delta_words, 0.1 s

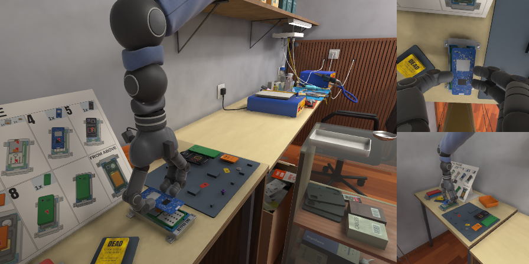R -93 324 408, 1 100 1, 57 -2 82, 37, tips 0 -30 159, 15 29 160, -15 29 160. Camera 1150, -1 37 93, 100 2 0

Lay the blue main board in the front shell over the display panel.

R left 1 down 13 near 6 tipaway 0 close 3t500501499i500499500m500499500
